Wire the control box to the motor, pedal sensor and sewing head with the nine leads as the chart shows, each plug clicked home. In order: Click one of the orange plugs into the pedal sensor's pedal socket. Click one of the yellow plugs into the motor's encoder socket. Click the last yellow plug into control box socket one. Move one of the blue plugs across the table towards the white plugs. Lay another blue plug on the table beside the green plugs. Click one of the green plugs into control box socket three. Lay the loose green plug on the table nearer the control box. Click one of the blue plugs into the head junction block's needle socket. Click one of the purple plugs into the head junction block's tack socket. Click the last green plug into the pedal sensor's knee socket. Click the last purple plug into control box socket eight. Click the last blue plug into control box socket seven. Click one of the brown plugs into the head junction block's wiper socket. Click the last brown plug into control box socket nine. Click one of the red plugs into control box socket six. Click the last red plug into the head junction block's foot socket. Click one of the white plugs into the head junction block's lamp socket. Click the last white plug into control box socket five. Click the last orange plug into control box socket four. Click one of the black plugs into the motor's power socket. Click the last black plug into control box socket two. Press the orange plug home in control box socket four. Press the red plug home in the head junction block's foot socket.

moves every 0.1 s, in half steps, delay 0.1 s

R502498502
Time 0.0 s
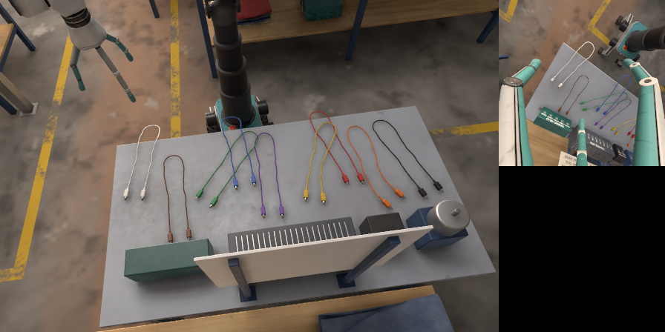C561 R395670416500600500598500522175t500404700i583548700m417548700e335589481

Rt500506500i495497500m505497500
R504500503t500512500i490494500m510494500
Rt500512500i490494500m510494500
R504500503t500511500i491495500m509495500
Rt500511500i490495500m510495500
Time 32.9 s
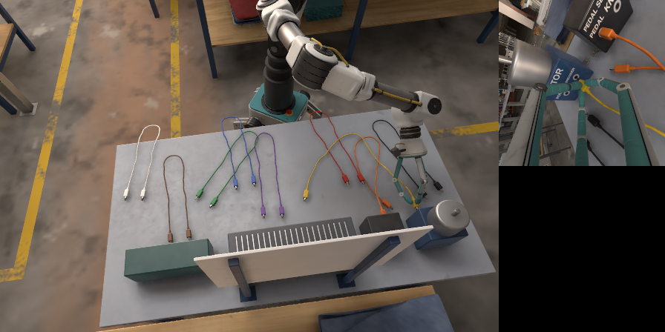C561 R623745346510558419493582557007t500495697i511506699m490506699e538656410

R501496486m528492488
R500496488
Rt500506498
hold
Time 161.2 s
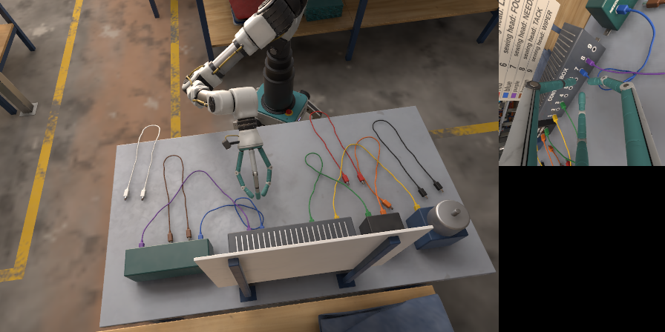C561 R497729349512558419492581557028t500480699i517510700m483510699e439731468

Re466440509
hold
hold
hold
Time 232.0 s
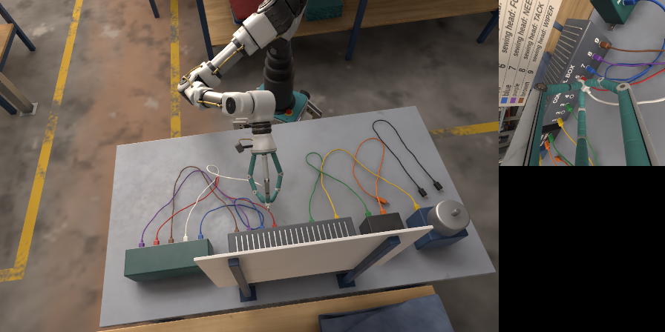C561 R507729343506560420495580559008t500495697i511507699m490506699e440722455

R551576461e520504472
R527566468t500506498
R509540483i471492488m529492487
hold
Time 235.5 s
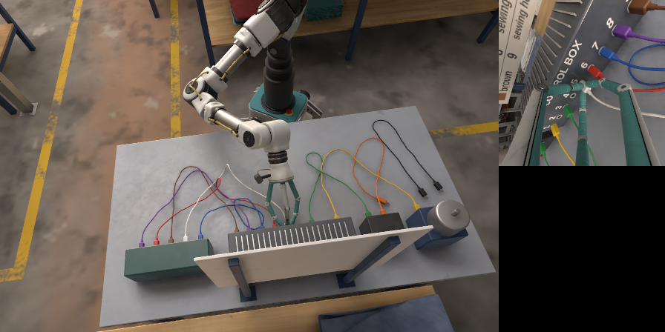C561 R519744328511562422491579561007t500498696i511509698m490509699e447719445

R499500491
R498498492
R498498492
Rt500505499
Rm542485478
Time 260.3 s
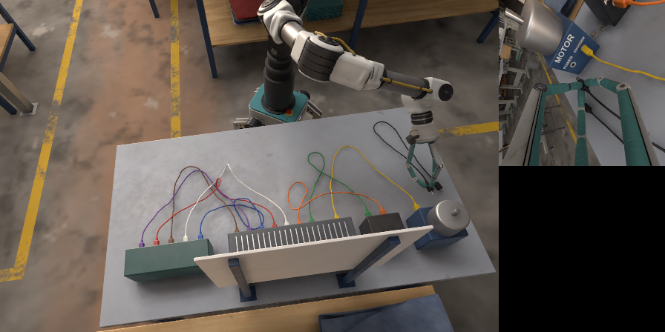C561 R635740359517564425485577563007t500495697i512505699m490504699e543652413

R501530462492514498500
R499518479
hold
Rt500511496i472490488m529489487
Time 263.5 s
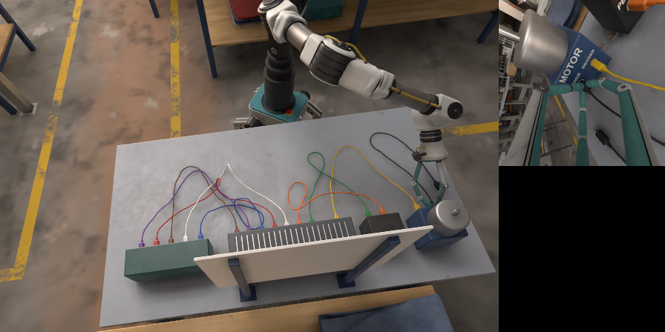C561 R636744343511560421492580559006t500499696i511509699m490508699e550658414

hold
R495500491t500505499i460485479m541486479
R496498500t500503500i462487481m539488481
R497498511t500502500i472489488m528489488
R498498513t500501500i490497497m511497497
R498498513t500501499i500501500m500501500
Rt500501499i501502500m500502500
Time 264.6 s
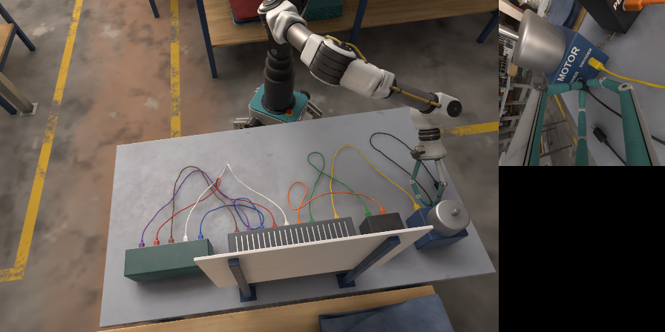C561 R636745345510559420492580559012t500495697i514510699m487508700e550657414

R499484510t500486502i505502500m495502500
R498472524t500492502i502499500m498499500
R499466542503498501500i498498500
R507458568505492501500
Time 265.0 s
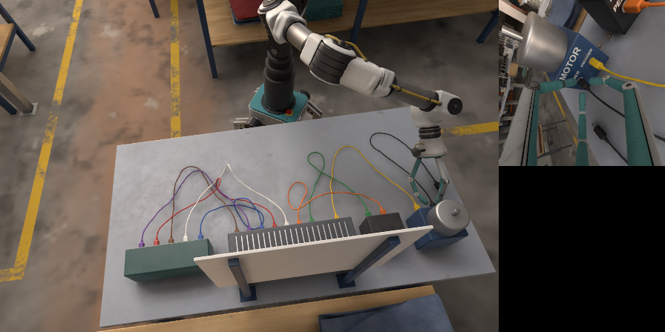C561 R636743346510559420492580559030t500480699i520512699m482511699e549656414

R517458588511486503500
R532468602514482504500e496482505
R545488604514480504500t500499500e511492507
R550524584514480504500e524512505
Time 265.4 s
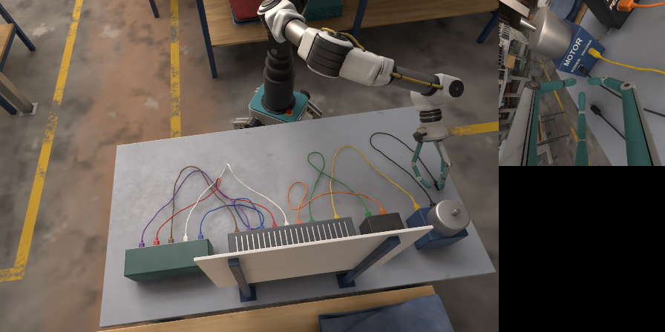C561 R639737360515564424487577562028t500480699i518511699m482510699e547650415

R547552560514480504500e530528499
R532566530511486503500
R518560508
R506538499502496499500
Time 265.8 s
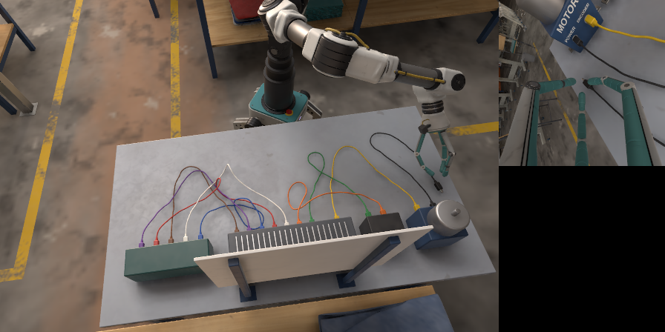C561 R647744372521570431478572566028t500479699i518511699m482510699e551653416

hold
hold
hold
hold
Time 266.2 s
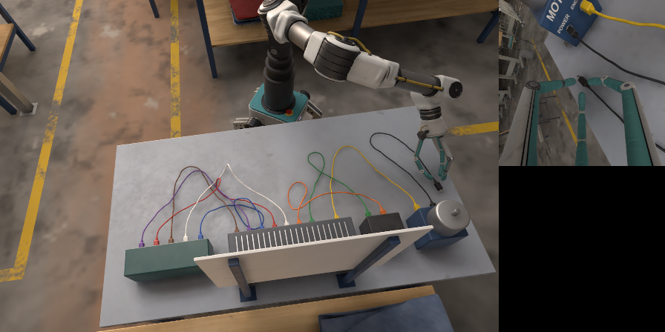C561 R648749371523570432477571566028t500479699i518511699m482510699e552655416

R508510490503506501500
R513522478503510501500t500502500i498499500m502499500
R515532475501510502500t500505500i496497500m504498500
R510534478500506500500m504498500
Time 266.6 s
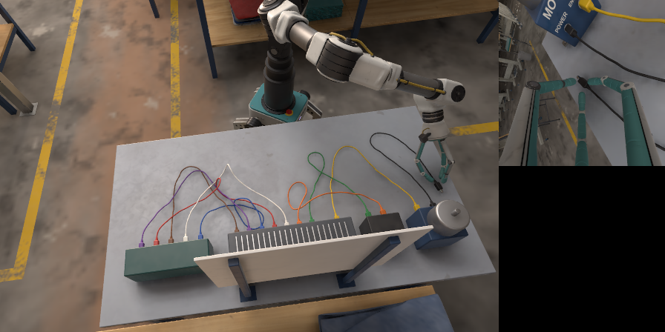C561 R650752369520571433479570568026t500480699i517510699m483510699e555657416

R503522489t500505500i496498500m504498500
R500510496t500505500i496498500m504498500
Rt500505500i496498500m504498500
Rt500505500i500501500m499501500
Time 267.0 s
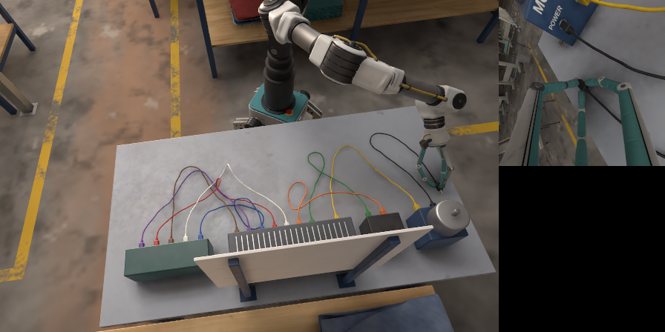C561 R650756366519571432481570568015t500487699i513506699m487506699e558660417

Rt500503499i496499499m504499499
Rt500509496i486494495m513494495
Rt500516493i477488490m522488490
R499496503t500518493i475487489m525487489
R494478501t500516494
R489458502
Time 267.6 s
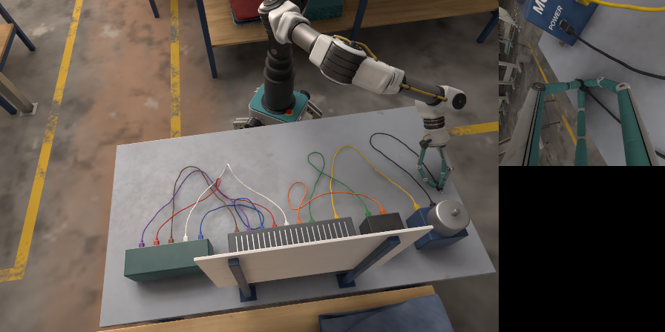C561 R650756366519571432481571568009t500491698i511505699m489505698e558660417

R478424499t500513495i475489489m525489489e464474491
R468400498e449464488
R453388495497502499500e437458488
R437392491496504500500e426458488
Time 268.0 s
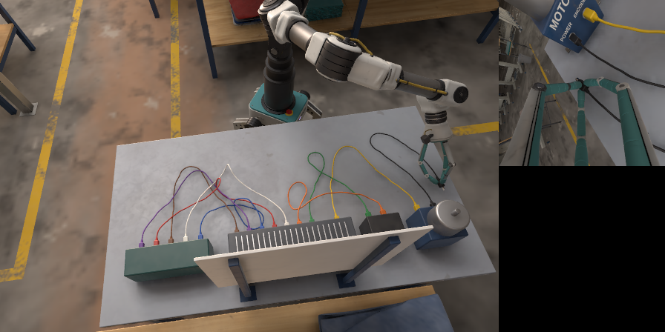C561 R647746366519571432481571568008t500493697i511505699m489505698e552655416

R414410488496506500500i474489488m525490489
R398430484496506500500
R382456481495506499500
R377474480495506499500t500511496i473490488m526490489
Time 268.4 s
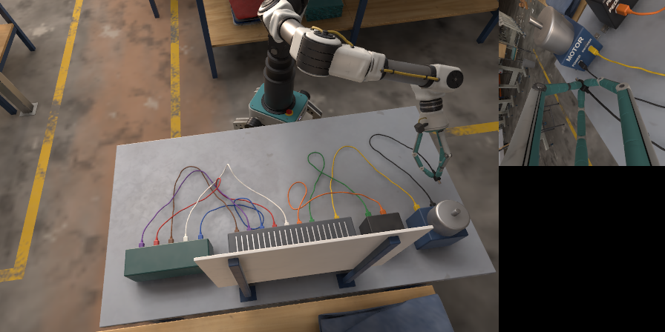C561 R634729363518569430483572567008t500493697i511505699m489505698e537648413

R374484479495506499500
R372488480494506501500e377536484
R372490480494506501500
R372492480494506501500i473490488m527491488
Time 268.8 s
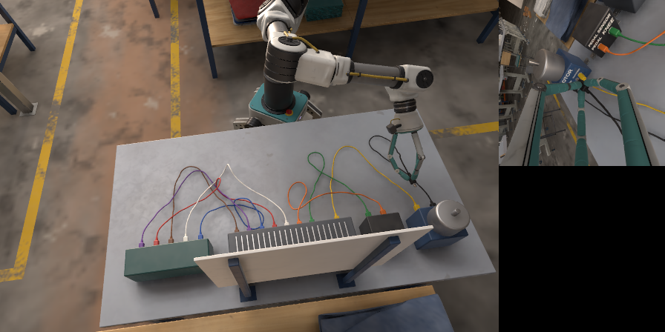C561 R612726359517567427486575565008t500493697i511505699m489505699e515650410

R372494480495506499500
R372498480495506499500
R372504480496506500500t500510497i473491489m527492489
R375508481494508501500
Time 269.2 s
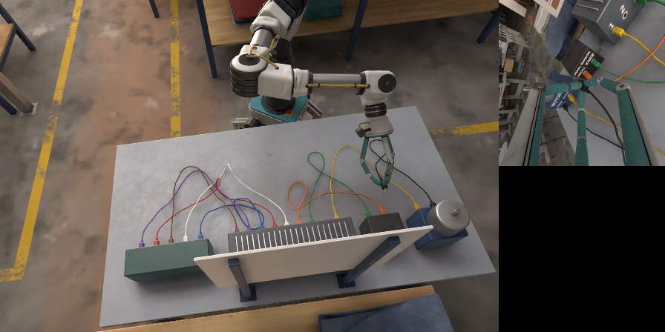C561 R590725355515564425488577563008t500494697i511505699m489505699e491663410

R378512481e394706544
R378516481493506500500e414702562
R376526475493508500500i472491488
R381538471493508500500
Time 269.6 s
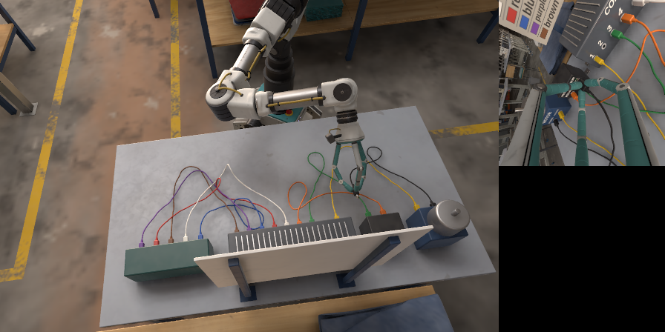C561 R569727351513562423490578562008t500494697i511506699m489506699e471697416

R401558461
R426572458496504500500
R457574458496504500500t500508497i472491488m527492489
R481562467
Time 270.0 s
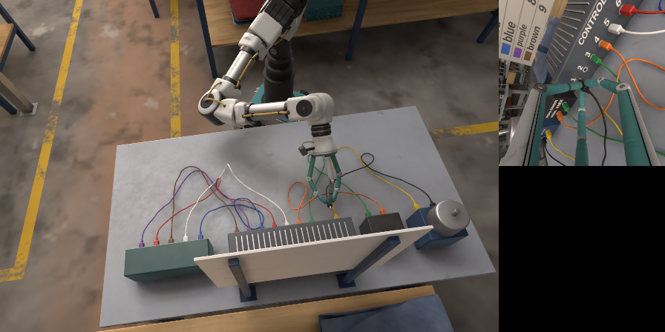C561 R551736344511560421492580560008t500494697i511506699m489506699e461718429

R496538481e499506505
Rt500507498e498498501
Ri472492488
Rm528493488
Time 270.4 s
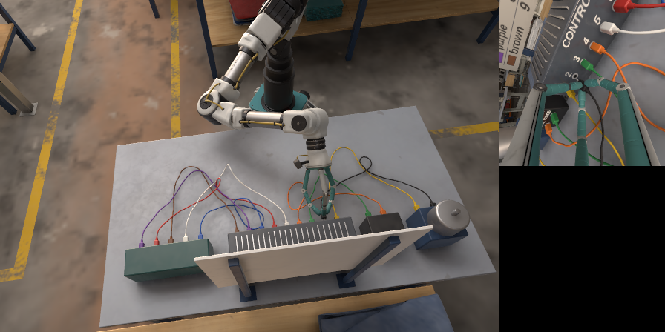C561 R548745339510559420493581559008t500494697i511506699m489506699e460721432

R499496503
hold
R499494494503498501500i472492487
R499494487504496500500t500506498
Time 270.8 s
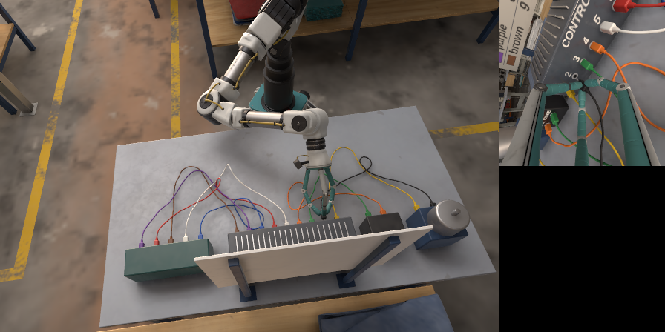C561 R548745339510559420493581559008t500494697i511506699m489506699e460720432

R500494481i471492487
R500496484503498501500
R501496486
R502496487
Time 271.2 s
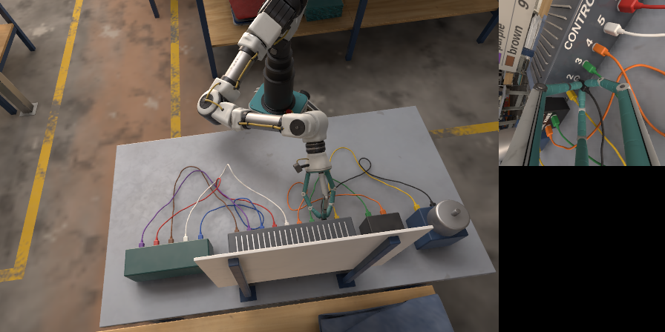C561 R548745336511561422492579560008t500494697i511506699m489506699e461719431

Rt500505498m529493488
Rm529493488
Rt500504499
R499498498
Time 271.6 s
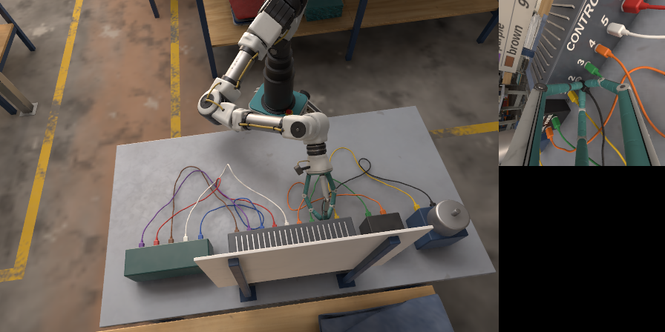C561 R549745335511561422491579561008t500495697i511507699m489507699e461718430

Rt500503499
R498498497t500507498i464487482m536489483
R498496489t500512495i458484477m542486478
R499496479i457483476m543485477
R498496478i459485479m541486479
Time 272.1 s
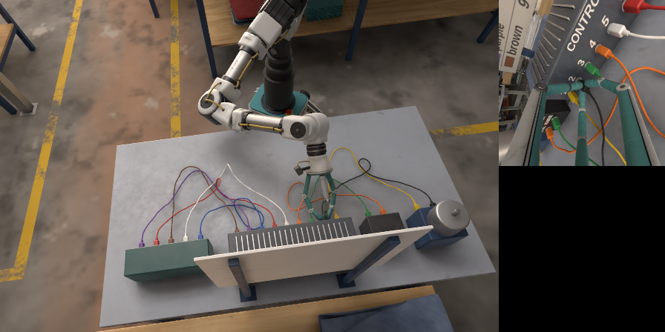C561 R549744334511561422491579561007t500496697i510507699m489507699e461718430

R496496481t500510497i460486480m540487480
R497496483t500509497i460485479
R500494484
R504496486t500507498i460484479m541485479
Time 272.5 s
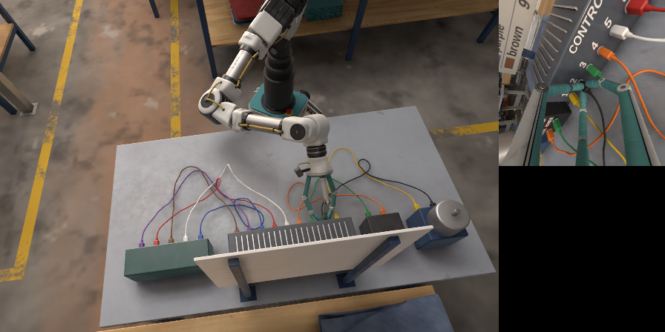C561 R549744333511562422491579561007t500498696i510509699m489509699e462718429

R504498491
R500498493t500506498
R498500492
Ri459485479
Rt500506498
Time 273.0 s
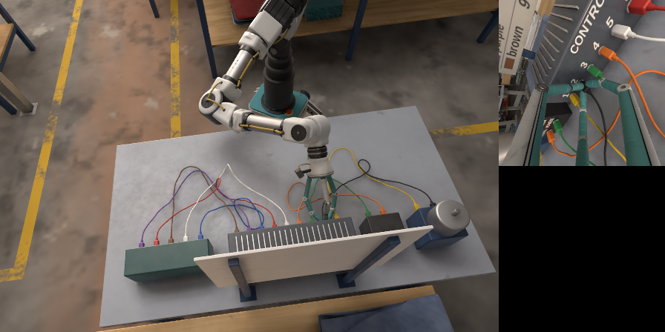C561 R549744332511562422491579561007t500498696i510509699m489509699e462717429

hold
Rt500505498i459485478
hold
Rt500503499i460486480m540487480
R498498501i463487482m537488482
R499496510t500502500i473490488m527490488
R498496513t500501500i490497497m510497497
Rt500501499i500501500m500501500
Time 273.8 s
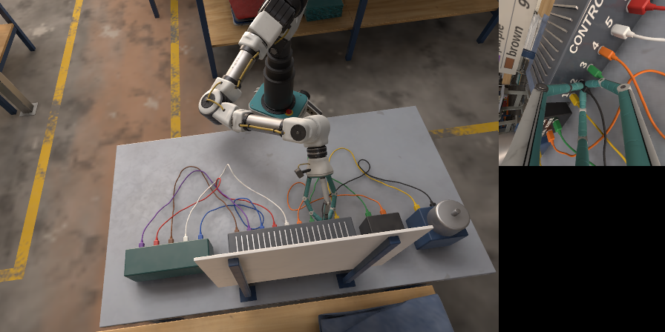C561 R549744333511562422491579561008t500496697i511508699m489508699e462718429

R499496510t500500499i501502500m499502500
R500496512t500499499i501502500m499502500
Rt500498500i501502500m499502500
R500494507t500492501i504503500m496503500
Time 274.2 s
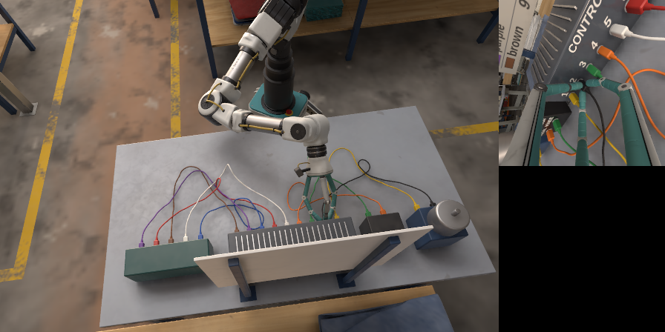C561 R549744333511561422491579561012t500495697i513509699m487509699e462718429

R499490505t500488502i507503500m495502500
R498484508t500489502i506502500m496500500
R497472515t500493501i502499500m499499500
R496460528t500497501i498498500
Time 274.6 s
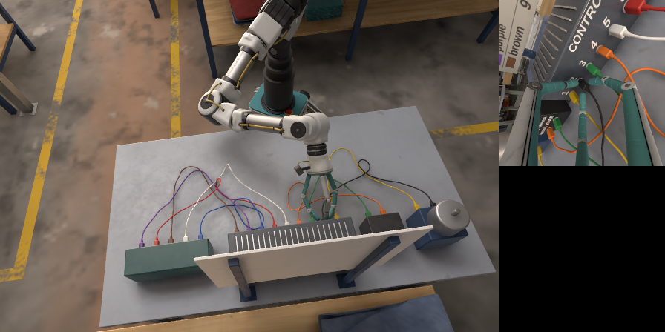C561 R549743334511561422491579561028t500483698i519512699m482512700e462718430

R494446545t500498501i498498500m501499500
R492438565
R489434581e487502510
R489438592e487506513
